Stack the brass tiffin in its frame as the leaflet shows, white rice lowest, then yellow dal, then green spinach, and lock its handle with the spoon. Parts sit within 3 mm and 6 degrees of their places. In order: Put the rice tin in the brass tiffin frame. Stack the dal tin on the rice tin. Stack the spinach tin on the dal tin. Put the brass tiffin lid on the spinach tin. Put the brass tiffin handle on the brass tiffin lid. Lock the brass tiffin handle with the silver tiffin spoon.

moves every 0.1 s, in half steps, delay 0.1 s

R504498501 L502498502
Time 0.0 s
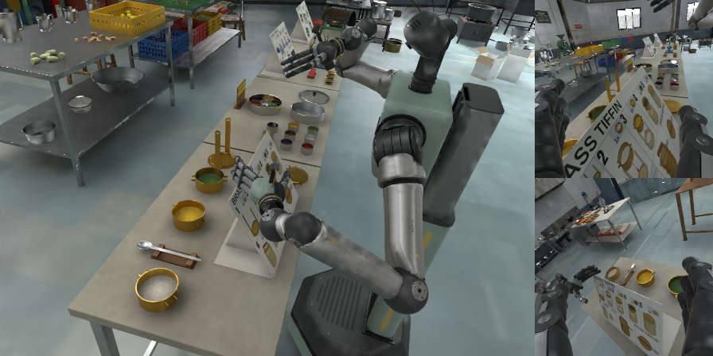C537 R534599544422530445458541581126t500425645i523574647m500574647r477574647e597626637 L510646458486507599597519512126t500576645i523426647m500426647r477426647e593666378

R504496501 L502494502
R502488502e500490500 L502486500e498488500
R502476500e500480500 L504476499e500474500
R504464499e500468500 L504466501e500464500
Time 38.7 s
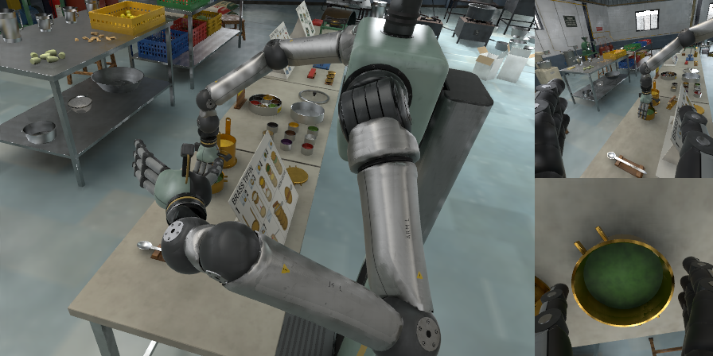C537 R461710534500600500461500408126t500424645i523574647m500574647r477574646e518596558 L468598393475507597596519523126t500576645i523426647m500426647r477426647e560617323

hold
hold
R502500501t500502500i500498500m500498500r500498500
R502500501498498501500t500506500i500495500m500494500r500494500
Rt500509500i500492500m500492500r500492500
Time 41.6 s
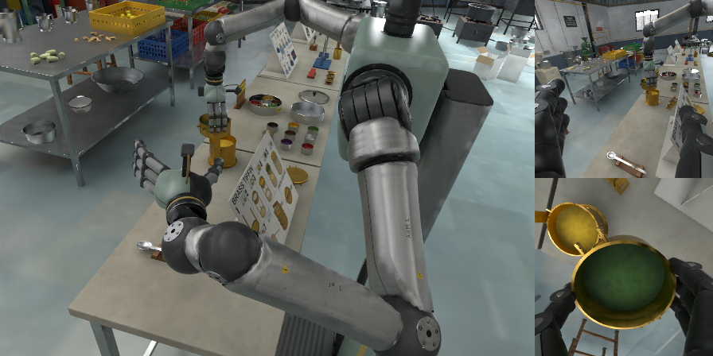C537 R464657552500600499534500406105t500438646i523556647m500561647r477556647e529560576 L468598393475507597596519523126t500576645i523426647m500426647r477426647e560617323

R514488562500464500500
R515502571500464500500
R515512571500466500500
R515520573500468500500
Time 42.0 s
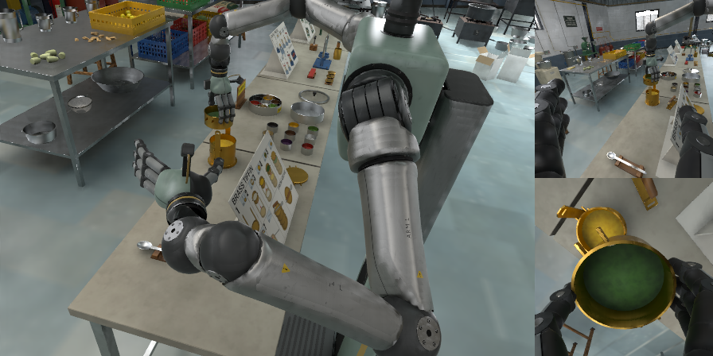C537 R467656566500600499558499419105t500438646i523556647m500561647r477556647e534558579 L468598393475507597596519523126t500576645i523426647m500426647r477426647e560617323

R515524566500470500500
R513520551502478501500
R508510531502486501500
R504502514
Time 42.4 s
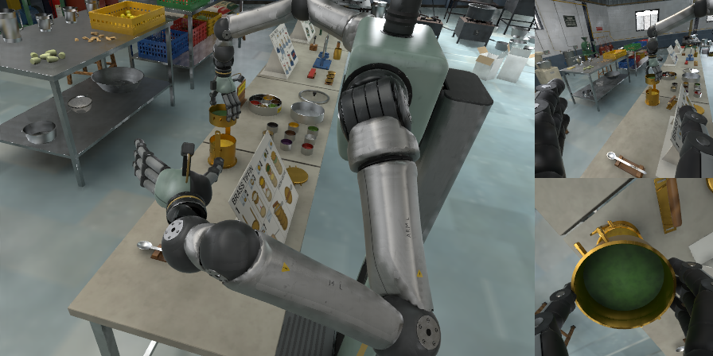C537 R469661579500600500573500431105t500438646i523556647m500561647r477556647e537560582 L468598393475507597595519523126t500576645i523426647m500426647r477426647e560617323

R503498503
hold
hold
hold
hold
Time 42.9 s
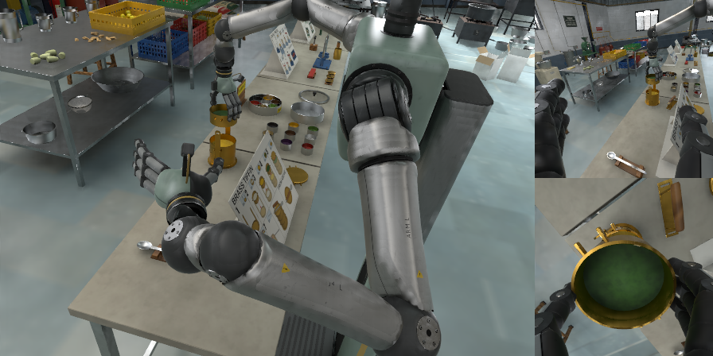C537 R469662580500600500574500433105t500438646i523556647m500561647r477556647e538561582 L468598393475507597596519523126t500576645i523426647m500426647r477426647e560617323

R502496499
R503496497
hold
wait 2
R501510502498498499500
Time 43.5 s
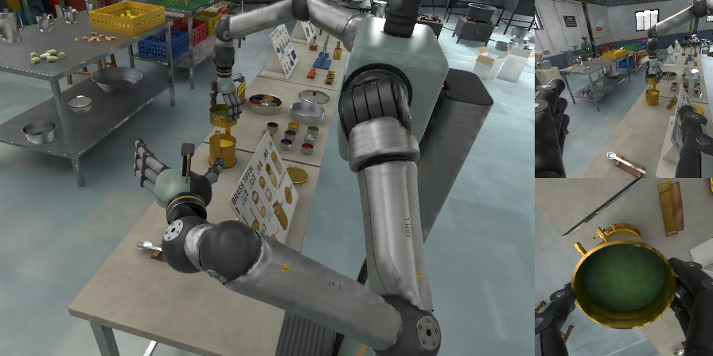C537 R469662580500600500574500433105t500438646i523556647m500561647r477556647e538561582 L468598393475507597596519523126t500576645i523426647m500426647r477426647e560617323

R501526502
R501540502
R502544501
R502546499
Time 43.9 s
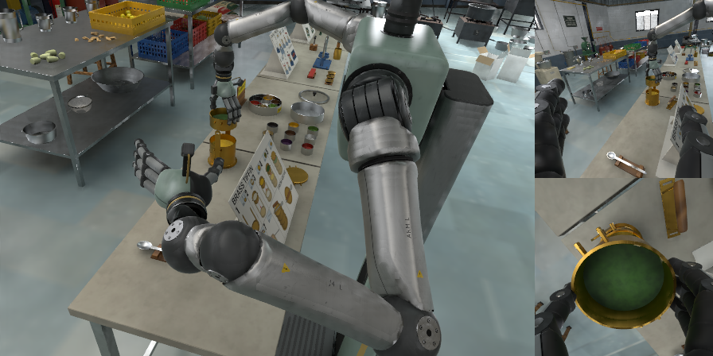C537 R469667580501600499574499433105t500438646i523556647m500561647r477556647e536564581 L468598393475507597595519523126t500576645i523426647m500426647r477426647e560617323

R504546499
R504546499
R502542499
R502530499
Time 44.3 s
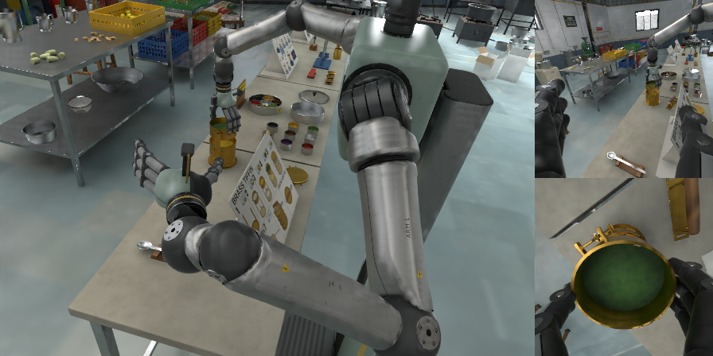C537 R469678580500600499574499433105t500438646i523556647m500560647r477556647e534569580 L468598393475507597595519523126t500576645i523426647m500426647r477426647e560617323

R502518499
R504510501
R504508501
hold
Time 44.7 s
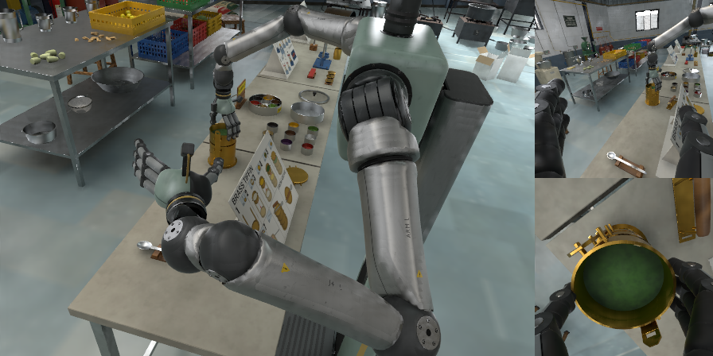C537 R469684580500600499574499433105t500438646i523556647m500560647r477556647e533573579 L468598393475507597596519523126t500576645i523426647m500426647r477426647e560617323

R502498499
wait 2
R502498499t500515502i500493501m500490502r500493501
Rt500501500i500500501m500500501r500500501
Rt500499500i500501500m500501500r500501500
hold
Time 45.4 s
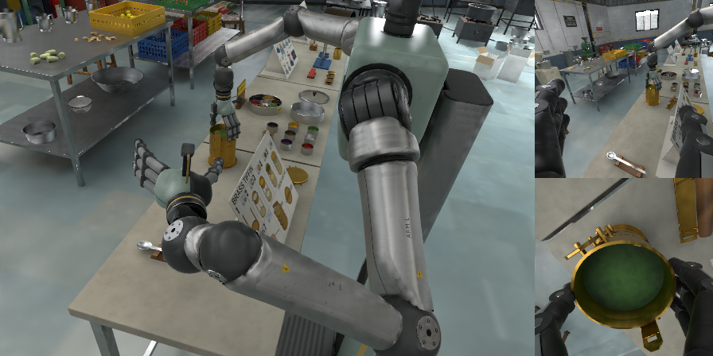C537 R469685580500600499574500433107t500437645i523557647m500561647r477557647e533573579 L468598393475507597596519523126t500576645i523426647m500426647r477426647e560617323

Rt500500501i500501500m500501500r500501500
Rt500500501
R502496501t500496500i500505500m500505500r500505500
R502494501t500492500i500509500m500507500r500509500
R502476501t500491500i500511500m500509500r500510500
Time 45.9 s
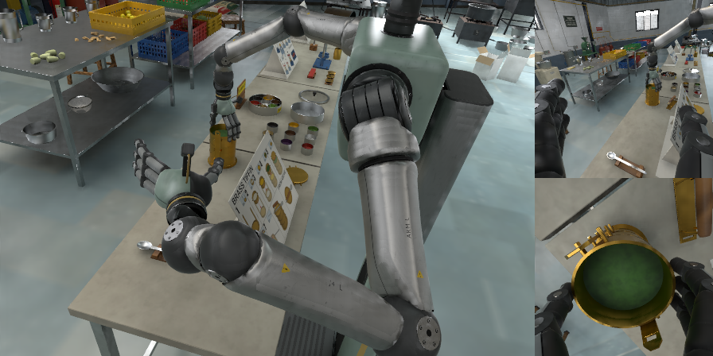C537 R469684580500600499574499433115t500433645i523561648m500566647r477561647e533573579 L468598393475507597595519523126t500576645i523426647m500426647r477426647e560617323

R504454499t500492500i500509500r500509500
R518430495505498505500i500506499r500506499e534454526
R536420491511494513500t500499499m500501500e564444539
R558440487515490519500e588466548
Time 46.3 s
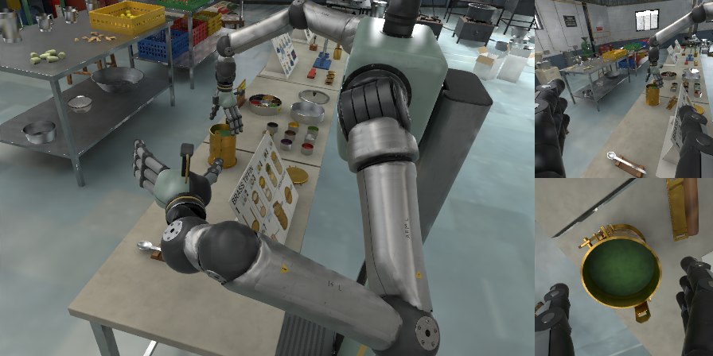C537 R472671579495600503576506435126t500424645i523573647m500574647r477573647e541564584 L468598393475507597596518523126t500576645i523426647m500426647r477426647e560617323

R571470483520486524500i500501500r500501500e599490547
R579494478522484527500e601510541
R586508476520482524500t500499500e605528534
R590524475514480516500
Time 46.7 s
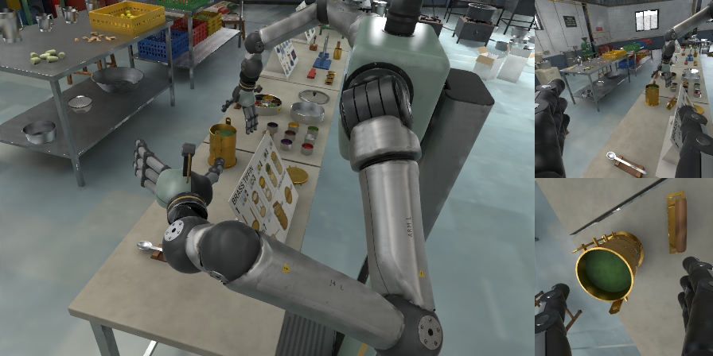C537 R486668576479596516579527445126t500425645i523574647m500574647r477574647e558564592 L468597393475507597595519523126t500576645i523426647m500426647r477426647e560616323

R594538475508478508500
R594550476501478496500
R589560477495478488500
R585564478492478483500
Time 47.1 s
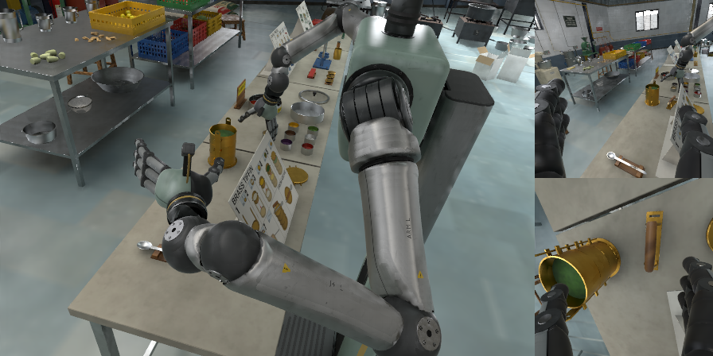C537 R508679570474595515587530461126t500424645i523574647m500574647r477574647e580571596 L468597393475507597595519523126t500576645i523426647m500426647r477426647e560617323

R583564480492478483500e535526500
R585566480492478483500
R588566481493478481500
R585562480494478484500
